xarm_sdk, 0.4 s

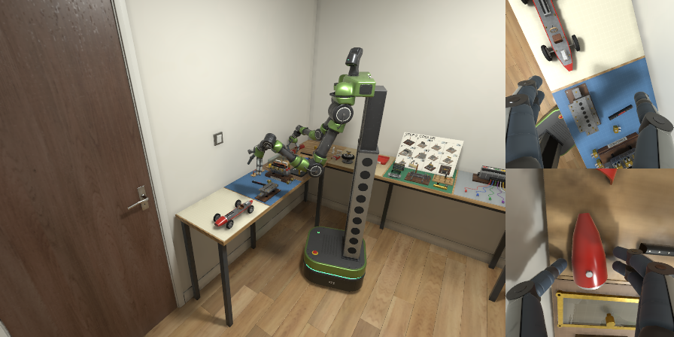R 501 -629 822, -2 0 -100, -99 13 2, 65, tips 0 -42 146, 12 41 147, -12 40 147. L 589 335 1053, 29 13 -95, 69 -71 11, 126, tips 0 75 145, 12 -74 147, -12 -74 147. Base. Camera 70 1819 1786, 30 -85 -42, -95 -32 -3
right.set_servo_cartesian([500.7, -629.4, 822.1, 178.9, -0.1, -97.4])
right.set_gripper_position(441)
right.move_thumb(0.0, -41.9, 145.5)
right.move_index(11.5, 40.8, 146.5)
right.move_middle(-11.5, 40.4, 146.6)
left.set_servo_cartesian([588.6, 335.5, 1053.3, 173.1, -17.4, 46.4])
left.set_gripper_position(850)
left.move_thumb(0.0, 75.2, 145.4)
left.move_index(11.5, -74.1, 146.5)
left.move_middle(-11.5, -74.1, 146.5)
base.move(0.0, 0.0, 0.0)

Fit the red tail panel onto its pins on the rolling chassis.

right.set_servo_cartesian([500.6, -629.2, 813.4, 179.0, -0.2, -97.4])
right.set_gripper_position(444)
right.move_index(11.5, 41.4, 146.6)
right.move_middle(-11.5, 39.9, 146.6)
left.set_servo_cartesian([588.4, 335.9, 1053.2, 173.1, -17.4, 46.4])
base.move(0.0, 0.2, 0.0)
